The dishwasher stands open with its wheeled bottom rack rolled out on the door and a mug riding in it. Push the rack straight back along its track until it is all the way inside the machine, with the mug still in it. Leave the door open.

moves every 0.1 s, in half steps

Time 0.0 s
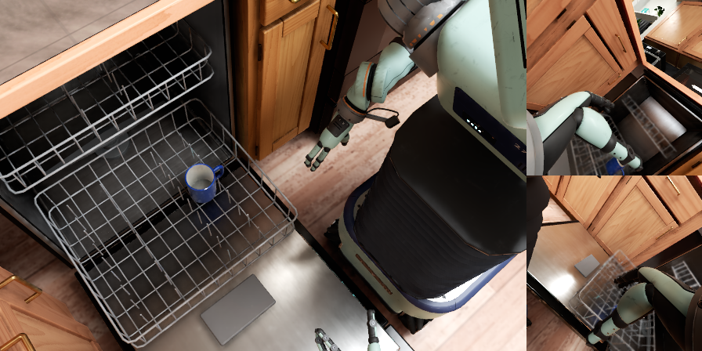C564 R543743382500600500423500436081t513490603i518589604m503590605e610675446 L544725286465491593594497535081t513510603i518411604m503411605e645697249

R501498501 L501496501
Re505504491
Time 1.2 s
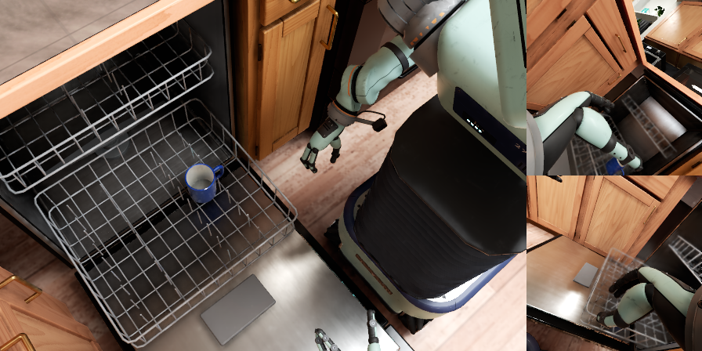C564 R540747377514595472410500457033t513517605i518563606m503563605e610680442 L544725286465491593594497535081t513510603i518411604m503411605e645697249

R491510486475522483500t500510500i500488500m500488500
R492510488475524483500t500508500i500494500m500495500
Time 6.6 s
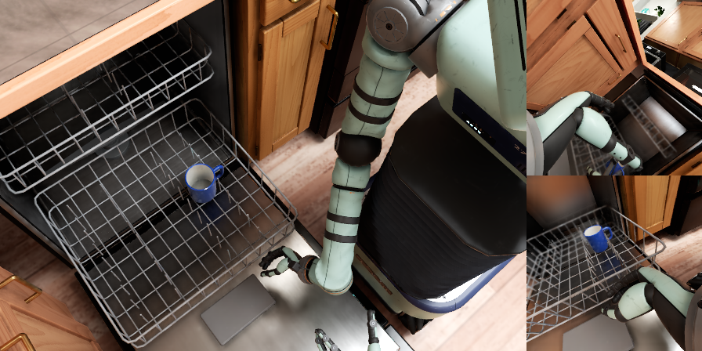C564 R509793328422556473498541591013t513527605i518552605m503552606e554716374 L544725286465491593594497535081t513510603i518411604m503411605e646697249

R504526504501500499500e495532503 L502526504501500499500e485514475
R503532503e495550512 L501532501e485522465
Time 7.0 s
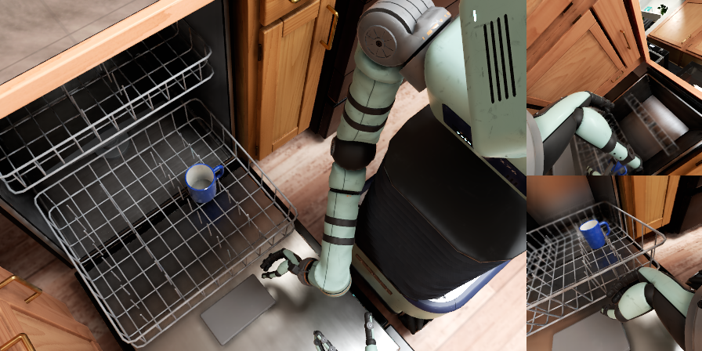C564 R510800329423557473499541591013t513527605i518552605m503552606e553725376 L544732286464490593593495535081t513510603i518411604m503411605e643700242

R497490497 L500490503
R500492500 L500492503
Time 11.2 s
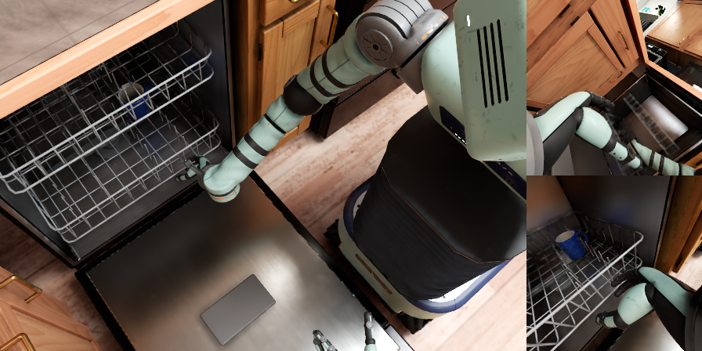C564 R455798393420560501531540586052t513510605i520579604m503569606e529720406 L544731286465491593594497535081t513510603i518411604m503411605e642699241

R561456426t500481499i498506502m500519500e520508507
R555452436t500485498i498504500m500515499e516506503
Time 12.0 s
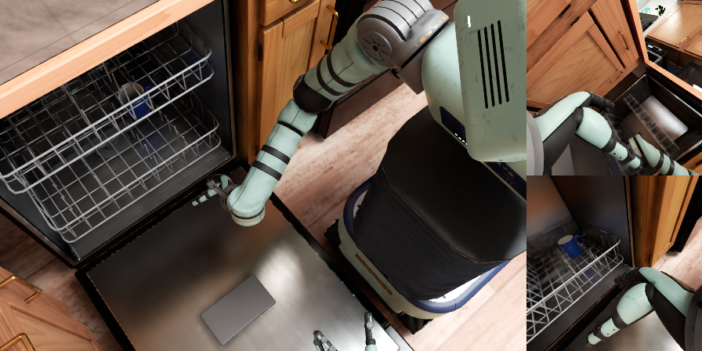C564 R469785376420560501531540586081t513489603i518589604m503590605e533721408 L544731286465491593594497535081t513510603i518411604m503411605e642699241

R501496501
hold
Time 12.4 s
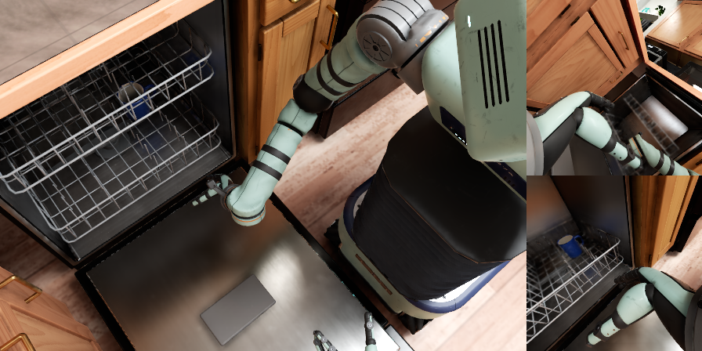C564 R469785376420560501531540586081t513489603i518589604m503590605e534721409 L544731286465491593594497535081t513510603i518411604m503411605e642699241

hold
hold
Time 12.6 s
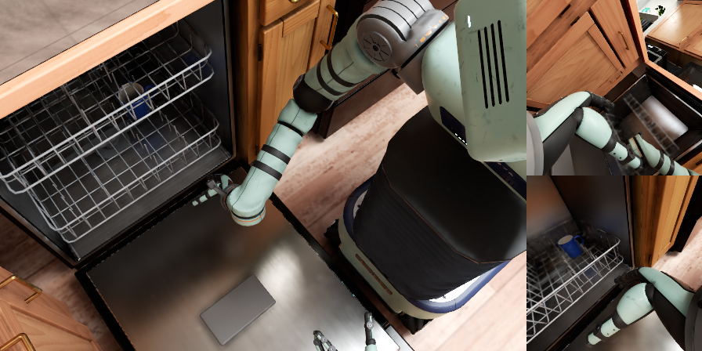C564 R469785376420560501531540586081t513489603i518589604m503590605e534721409 L544731286465491593594497535081t513510603i518411604m503411605e642699241

done
